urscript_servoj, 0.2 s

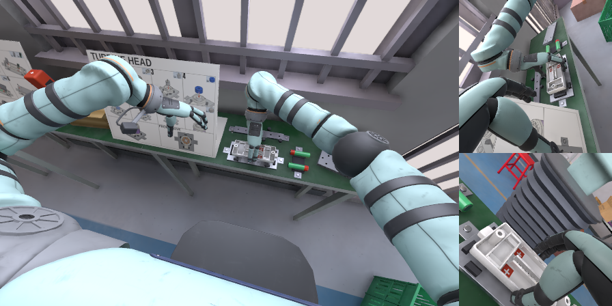R joints 77 7 -60 51 144 -137 -70, 443 26 817, 1 0 -100, -100 -2 -1, 53, tips 13 7 105, 20 73 105, 5 73 105. L joints 31 77 -19 131 107 -73 15, 396 219 942, 0 0 -100, -51 86 0, 81, tips 13 10 103, 20 -89 104, 5 -89 105. Torso joints 219. Base. Head 14 52. Camera 144 20 1324, 47 15 -87, 24 -97 -4
servoj([1.3407, 0.1289, -1.0414, 0.8976, 2.5106, -2.3980, -1.2245]) # right
rq_move(87) # right
set_thumb([0.013, 0.007, 0.105]) # right
set_index([0.020, 0.073, 0.105]) # right
set_middle([0.005, 0.073, 0.105]) # right
servoj([0.5456, 1.3521, -0.3262, 2.2912, 1.8731, -1.2724, 0.2545]) # left
rq_move(0) # left
set_thumb([0.013, 0.010, 0.103]) # left
set_index([0.020, -0.089, 0.104]) # left
set_middle([0.005, -0.089, 0.105]) # left
set_torso([0.219])
set_base([0.000, 0.000, 0.0000])
set_head([0.2446, 0.9082])

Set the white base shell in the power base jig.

servoj([1.3370, 0.1126, -1.0407, 0.8695, 2.4890, -2.3907, -1.2350]) # right
rq_move(134) # right
set_thumb([0.014, 0.021, 0.104]) # right
set_index([0.019, 0.065, 0.105]) # right
set_middle([0.005, 0.065, 0.104]) # right
set_middle([0.005, -0.090, 0.105]) # left
